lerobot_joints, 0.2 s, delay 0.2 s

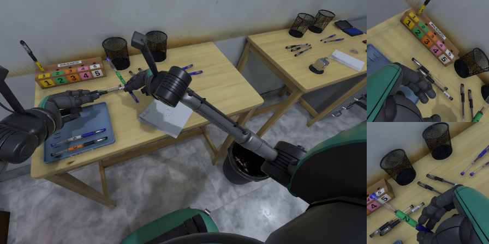R joints 27 28 -34 124 7 -75 112, 540 -58 861, 42 68 -59, 72 -65 -24, 7, tips 15 36 125, 24 58 125, 7 58 125, -10 41 62, -22 40 56. L joints 20 30 -27 127 15 -63 118, 527 52 873, 42 -83 -38, -73 -55 41, 24, tips 15 -27 124, 23 -66 125, 7 -66 125, -10 -40 66, -22 -39 59. Torso joints 193. Base. Head -24 46. Camera 152 -33 1227, 49 -28 -83, -40 -91 8
{"right_j1.pos": 27.4, "right_j2.pos": 27.8, "right_j3.pos": -33.5, "right_j4.pos": 124.2, "right_j5.pos": 7.1, "right_j6.pos": -74.9, "right_j7.pos": 111.6, "right_grip.pos": 7, "right_thumb_x.pos": 15.0, "right_thumb_y.pos": 35.9, "right_thumb_z.pos": 124.9, "right_index_x.pos": 23.7, "right_index_y.pos": 58.3, "right_index_z.pos": 124.9, "right_middle_x.pos": 6.7, "right_middle_y.pos": 57.9, "right_middle_z.pos": 124.8, "right_ring_x.pos": -10.0, "right_ring_y.pos": 41.3, "right_ring_z.pos": 61.8, "right_little_x.pos": -21.7, "right_little_y.pos": 40.1, "right_little_z.pos": 55.8, "left_j1.pos": 19.9, "left_j2.pos": 30.2, "left_j3.pos": -27.5, "left_j4.pos": 127.2, "left_j5.pos": 15.3, "left_j6.pos": -62.9, "left_j7.pos": 117.8, "left_grip.pos": 25, "left_thumb_x.pos": 15.0, "left_thumb_y.pos": -27.2, "left_thumb_z.pos": 124.5, "left_index_x.pos": 23.4, "left_index_y.pos": -66.1, "left_index_z.pos": 125.4, "left_middle_x.pos": 6.6, "left_middle_y.pos": -66.3, "left_middle_z.pos": 125.3, "left_ring_x.pos": -9.9, "left_ring_y.pos": -40.3, "left_ring_z.pos": 66.1, "left_little_x.pos": -21.6, "left_little_y.pos": -39.3, "left_little_z.pos": 59.5, "t1.pos": 192.8, "forward.pos": 0.0, "left.pos": 0.0, "turn_left.pos": 0.0, "pan.pos": -24.0, "tilt.pos": 46.1}

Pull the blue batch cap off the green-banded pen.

{"right_j1.pos": 14.9, "right_j2.pos": 30.4, "right_j3.pos": -23.2, "right_j4.pos": 130.6, "right_j5.pos": 5.8, "right_j6.pos": -67.8, "right_j7.pos": 124.2, "right_grip.pos": 0, "right_thumb_x.pos": 15.4, "right_thumb_y.pos": 39.5, "right_thumb_z.pos": 123.6, "right_index_x.pos": 23.3, "right_index_y.pos": 55.9, "right_index_z.pos": 125.0, "right_middle_x.pos": 6.5, "right_middle_y.pos": 56.9, "right_middle_z.pos": 124.9, "right_ring_x.pos": -10.1, "right_ring_y.pos": 41.0, "right_ring_z.pos": 62.2, "right_little_x.pos": -21.2, "right_little_y.pos": 39.6, "right_little_z.pos": 56.1, "left_j1.pos": 19.1, "left_j2.pos": 21.3, "left_j3.pos": -35.1, "left_j4.pos": 121.9, "left_j5.pos": 12.9, "left_j6.pos": -55.7, "left_j7.pos": 118.6, "left_grip.pos": 25, "left_thumb_x.pos": 15.2, "left_thumb_y.pos": -27.1, "left_thumb_z.pos": 124.5, "left_index_x.pos": 23.3, "left_index_y.pos": -66.1, "left_index_z.pos": 125.4, "left_middle_x.pos": 6.6, "left_middle_y.pos": -66.3, "left_middle_z.pos": 125.2, "left_ring_x.pos": -9.9, "left_ring_y.pos": -40.2, "left_ring_z.pos": 65.4, "left_little_x.pos": -20.6, "left_little_y.pos": -39.5, "left_little_z.pos": 59.4, "t1.pos": 193.3, "forward.pos": 0.1, "left.pos": 0.0, "turn_left.pos": 0.0, "pan.pos": -23.9, "tilt.pos": 46.0}
